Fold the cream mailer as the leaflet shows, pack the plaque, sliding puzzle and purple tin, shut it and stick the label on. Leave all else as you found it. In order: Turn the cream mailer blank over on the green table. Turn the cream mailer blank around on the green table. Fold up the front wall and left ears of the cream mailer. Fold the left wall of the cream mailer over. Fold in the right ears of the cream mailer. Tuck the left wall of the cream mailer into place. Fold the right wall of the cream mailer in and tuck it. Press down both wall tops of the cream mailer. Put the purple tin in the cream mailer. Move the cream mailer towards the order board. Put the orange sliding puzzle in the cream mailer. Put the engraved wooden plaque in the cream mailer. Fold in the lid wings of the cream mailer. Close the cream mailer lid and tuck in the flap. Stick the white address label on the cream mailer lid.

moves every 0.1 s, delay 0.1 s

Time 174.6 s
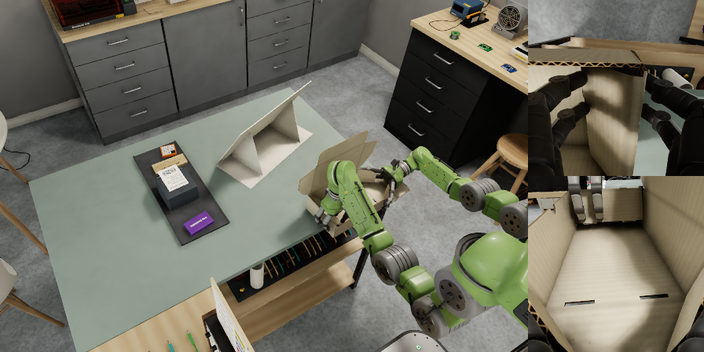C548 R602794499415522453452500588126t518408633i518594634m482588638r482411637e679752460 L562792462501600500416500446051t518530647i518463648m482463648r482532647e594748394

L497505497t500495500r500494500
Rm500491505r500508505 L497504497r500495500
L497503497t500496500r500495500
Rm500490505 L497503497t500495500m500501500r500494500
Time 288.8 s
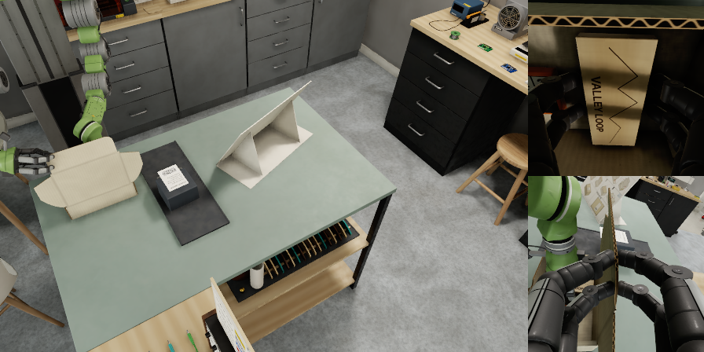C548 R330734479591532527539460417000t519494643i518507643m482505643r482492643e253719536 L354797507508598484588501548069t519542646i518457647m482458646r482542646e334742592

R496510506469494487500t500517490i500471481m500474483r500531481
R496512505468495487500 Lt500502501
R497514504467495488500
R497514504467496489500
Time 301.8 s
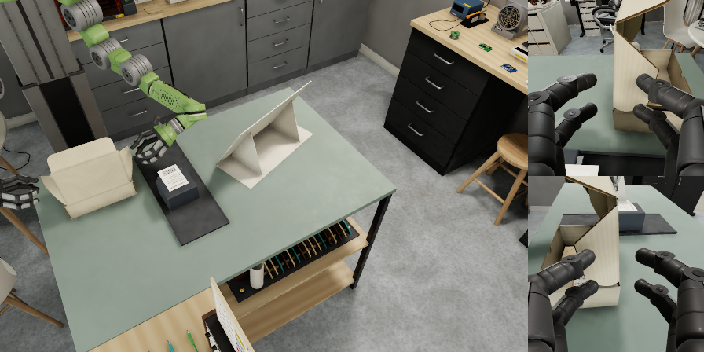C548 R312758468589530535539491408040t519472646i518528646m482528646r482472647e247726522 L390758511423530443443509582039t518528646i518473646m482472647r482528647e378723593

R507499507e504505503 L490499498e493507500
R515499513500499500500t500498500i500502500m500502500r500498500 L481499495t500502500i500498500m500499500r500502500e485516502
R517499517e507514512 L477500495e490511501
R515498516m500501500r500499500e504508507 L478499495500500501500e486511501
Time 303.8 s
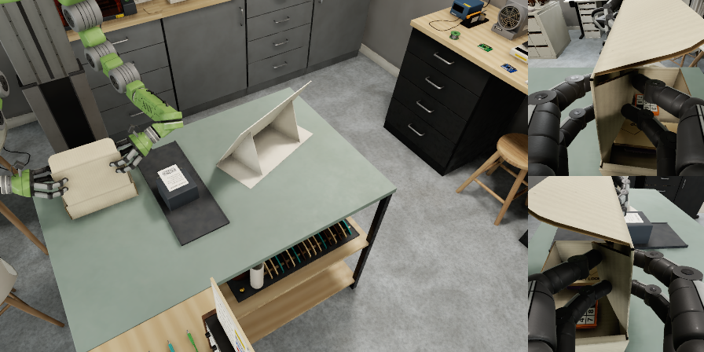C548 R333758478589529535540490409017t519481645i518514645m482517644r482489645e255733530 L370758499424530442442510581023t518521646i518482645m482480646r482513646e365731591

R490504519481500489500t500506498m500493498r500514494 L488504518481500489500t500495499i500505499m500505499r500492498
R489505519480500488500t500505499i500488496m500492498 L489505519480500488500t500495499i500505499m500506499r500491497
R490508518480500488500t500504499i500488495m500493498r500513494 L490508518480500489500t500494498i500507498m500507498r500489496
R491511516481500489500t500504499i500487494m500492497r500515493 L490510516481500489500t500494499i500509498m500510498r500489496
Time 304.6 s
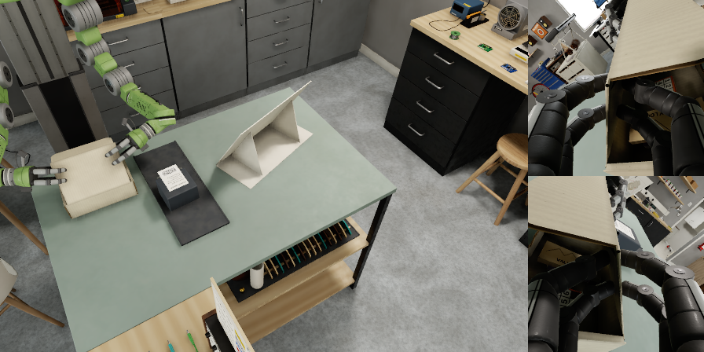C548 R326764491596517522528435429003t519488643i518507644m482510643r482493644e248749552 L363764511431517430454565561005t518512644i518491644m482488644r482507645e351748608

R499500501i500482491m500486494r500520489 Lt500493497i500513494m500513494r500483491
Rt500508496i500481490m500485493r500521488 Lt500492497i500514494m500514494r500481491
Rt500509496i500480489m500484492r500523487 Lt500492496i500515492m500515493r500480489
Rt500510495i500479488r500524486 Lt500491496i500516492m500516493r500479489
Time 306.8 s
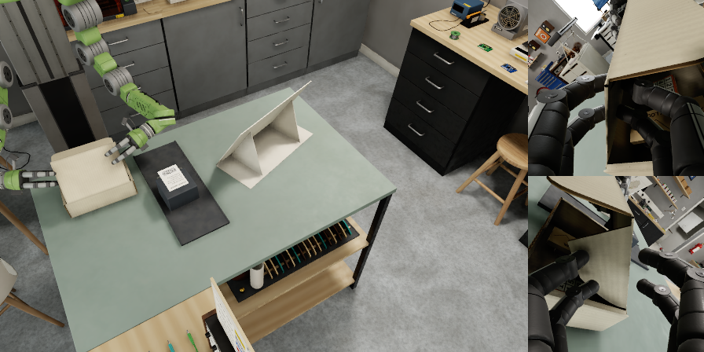C548 R316767489597516520525432432051t519465646i518532646m482532646r482472646e245751552 L363764512431517430455566560003t518510643i518491644m482489644r482506644e350748609

R472489486500501501500t500506500
R476471490500501504500
R487462499500503512500t500502500
R499466511500507522500
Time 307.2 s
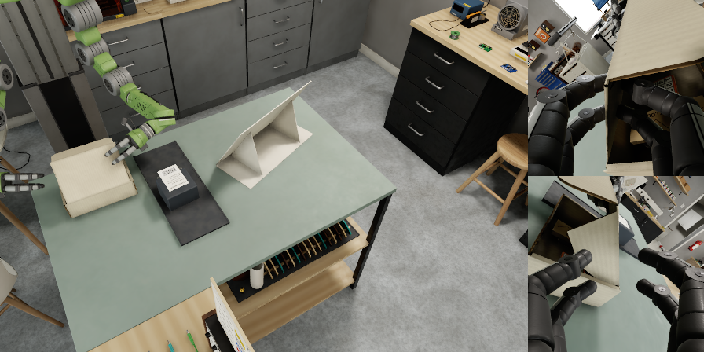C548 R305762483597518519526433431045t519470646i518530647m482530646r482470646e242748549 L363764512431517430455566560003t518510643i518491644m482489644r482506644e350748609

R508473520500509529500
R511475522500510531500
R514476521500510531500
R516478521500510531500
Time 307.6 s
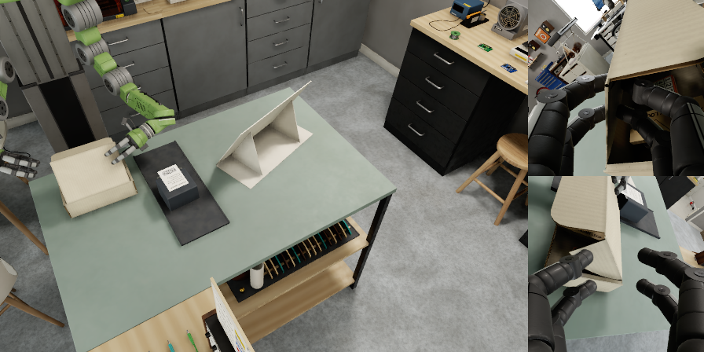C548 R306751489585552508541446426044t519470646i518530647m482530646r482470646e244742556 L362764512431516430455566560003t518510643i518491644m482489644r482506644e350748609

R524484522500510531500e523480499 Le500499500
R537491525501511531500e533482495
R546498527500511531500e542479493 Le500501500
R549503528500510531500e548473495 Le500504500
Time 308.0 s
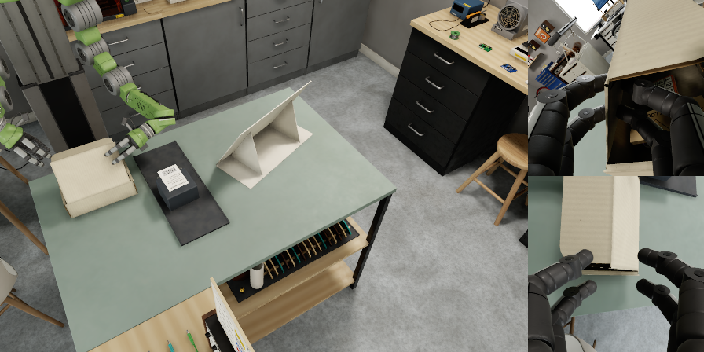C548 R316746497554584499549467419044t519470646i518530647m482530646r482470646e253733557 L363764512431517429455566560003t518510643i518491644m482489644r482506644e350748609

R542516523500508530500e548473496 Le500505500
R531534515501506529500
R518537508501504523500
R507521504
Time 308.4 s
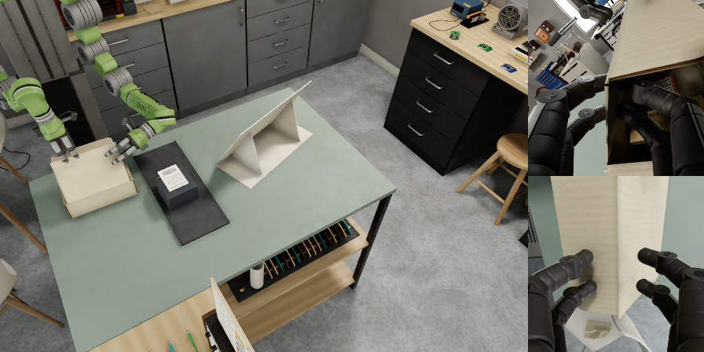C548 R333753505512599496548490413044t519470646i518530647m482530646r482470646e272723554 L363764512431517429455566560003t518510643i518491644m482489644r482506644e350749609

Lt501485492i500527483m500526485r500469479
R496501501500500499500 Lt501483491i500530481m500529482r500466476
R497501501
Lt500488494i500523487m500522488r500473483
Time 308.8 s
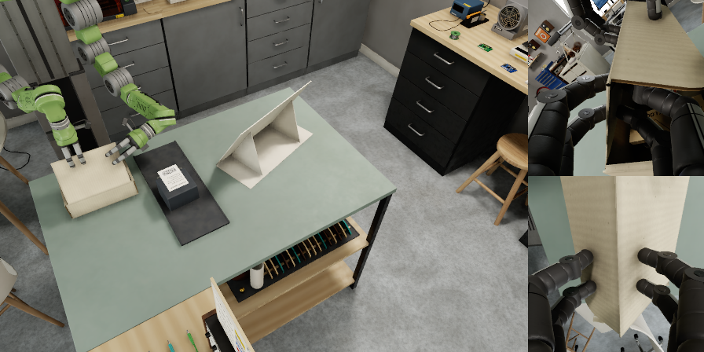C548 R335758506502600496547496412044t518470646i518530647m482530646r482470646e277722554 L363764512431517429455566560003t518510643i518492644m482489644r482506644e350749609

L501500501499500500500t500494497i500512494m500512495r500485493
L503501502498501499500t500499500i500501500m500501500r500499500
Rt500500501 L503501503498501499500t500501500i500499500m500499500r500501500
L503501505t500501500i500499500m500498500
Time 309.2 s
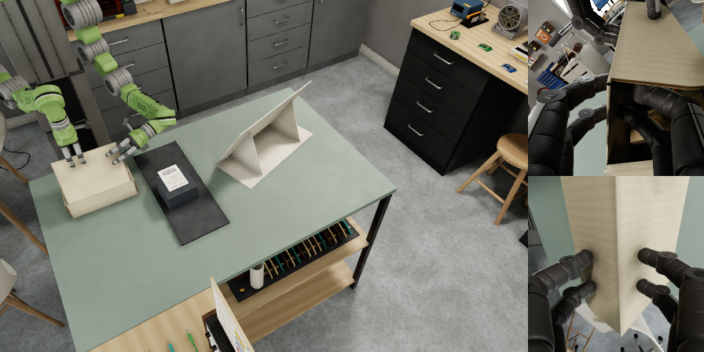C548 R335758506502600496548496412044t519470646i518530647m482530646r482470646e277722554 L363765512431516430456567559005t518511644i518491644m482488644r482507645e350749609

L504501506t500502499i500499499r500500499
L505502508t500502500i500498499m500498500r500501499
Rm500499501 L508502509t500511501i500489500m500490501r500514500
L511502510t500519502i500481501m500482501r500523500
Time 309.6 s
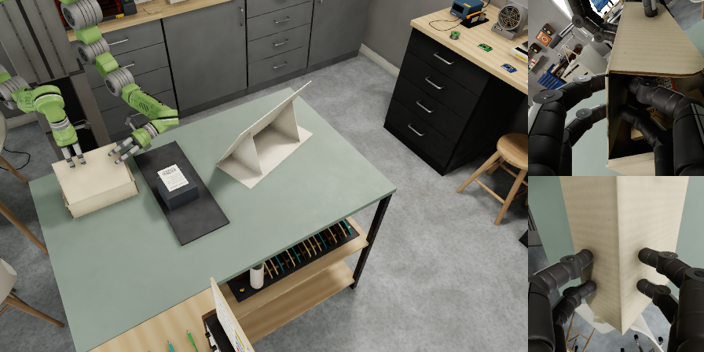C548 R334758506502600496548496412045t519470647i518530647m482531646r482470646e276722554 L365765514431516430456568559012t518515644i518487645m482485645r482510645e351749610

Rt500500499e499496500 L515502512t500520501i500481501m500482501r500519501e505500499
L518502515t500516501i500490501m500491501r500510501
Rm500498499 L522501516t500502501i500498501m500499501
Rt500501500 L526501517t500494501
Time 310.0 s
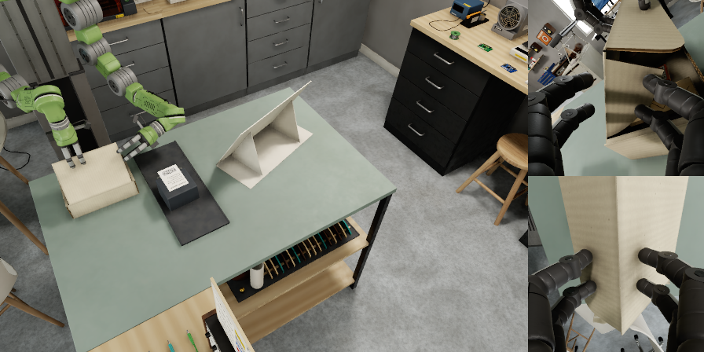C548 R334758506502600496548496412045t519469647i518530647m482530647r482470646e276721554 L372766519431516430456568558051t518536646i518469646m482468646r482530646e354749610

L523499514m500502500
L511499508
hold
Rt499502500 L498499500
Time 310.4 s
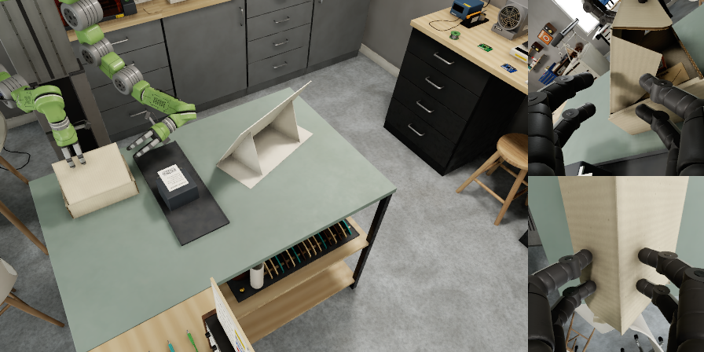C548 R335758506502600496548496412045t519469647i518530647m482530647r482470646e276721554 L381767524431516430456568559045t518530647i518470647m482470647r482530646e360747610

hold
hold
hold
hold
Rt500502500 L498500500
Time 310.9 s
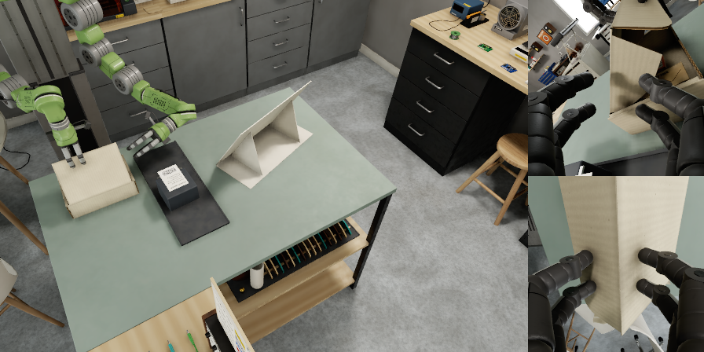C548 R335758506502600496548496412045t518470647i518530647m482530647r482470646e276721554 L381767524431516430456568559044t518530647i518470647m482470647r482530646e360747610

Rt501502500
L498499500
L498499500
Rt500502499i500499499
Ri500496499m500499500r500502500
R500501502497499498500t500501500i500495500r500505500
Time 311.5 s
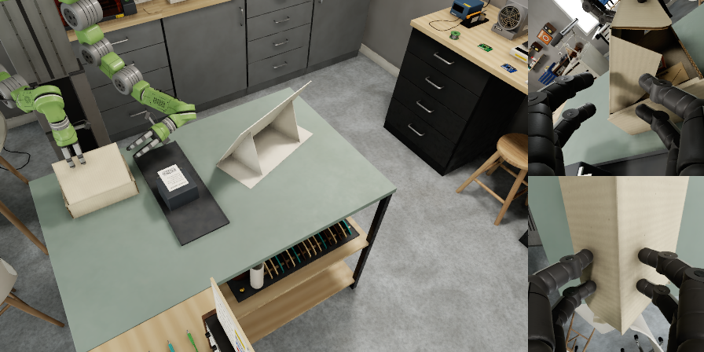C548 R334758506502600496548496412044t519470647i518530647m482530647r482470646e276721554 L381767524431516430456568559044t518530647i518470647m482470647r482530646e360747610

R502503504493498496500i500499500r500501500
R500506507490499494500t500506499i500492498m500490498r500508498 Le502496498
R497509507487500492500m500491498
R496511507485500491500t500507498i500491498m500491498r500509498
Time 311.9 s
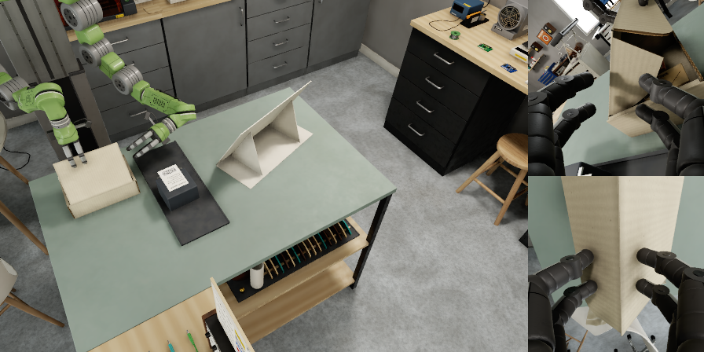C548 R335759507507599488548486414041t519471647i518528646m482529646r482471646e274727558 L381767524431516430456568559044t518530647i518470647m482470647r482530646e360747610

R495512507484499490500t500505499i500494499
R495512507485499491500r500505499
R495512507486500492500
R495512507488500493500i500495499
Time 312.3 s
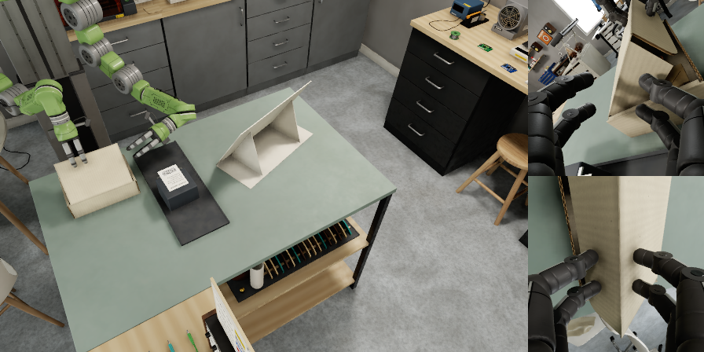C548 R334764509519592467546462420033t519476646i518525646m482525646r482476645e264741567 L381767524431516430456568559044t518530647i518470647m482470647r482530646e360746610

R495513507489500494500
R495514507491500495500
R495514507492500495500
R496513506494500496500r500503500
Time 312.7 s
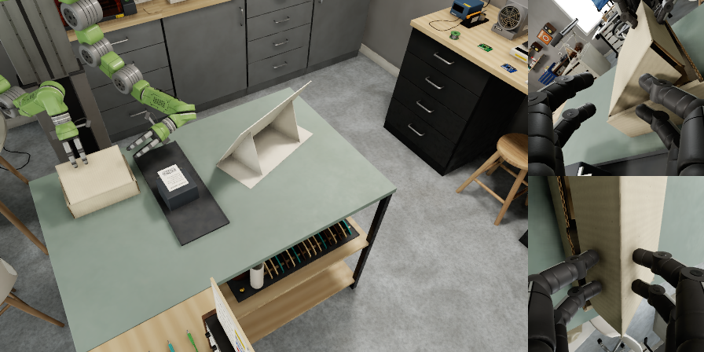C548 R333769512526584453541446427032t519476646i518524646m482524646r482476645e255749574 L381767524431516430456568559044t518530647i518470647m482470647r482530646e360746610

R496512505t500501500i500497500m500497500r500502500
R496508505507500504500i500499500m500499500r500501500
R496505505517500510500t500499500i500501500m500501500r500500499
R497503504521500512500t500498500r500498500
